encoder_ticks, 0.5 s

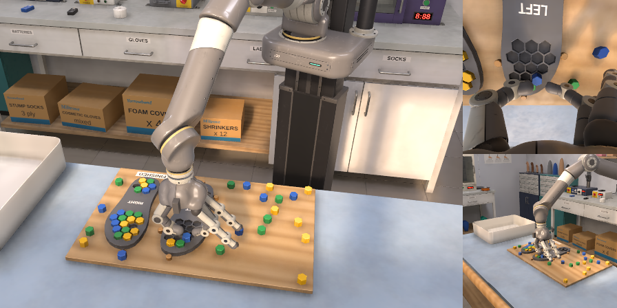R joints 2 65 3 73 -13 51 -127, 715 15 53, -2 5 -100, -38 92 6, 20, tips 0 -24 158, 30 120 161, 0 20 160, -30 118 163. Torso joints 881. Base. Camera 1385 535 862, -71 -42 -56, -52 86 1
2068,2790,2082,2874,1903,2625,609,20,0,-24,158,30,120,161,0,20,160,-30,118,163,881,0,0,2048

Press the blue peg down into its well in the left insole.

2075,2800,2100,2876,1915,2624,607,21,0,-24,158,30,125,157,0,20,160,-30,125,156,881,0,0,2048
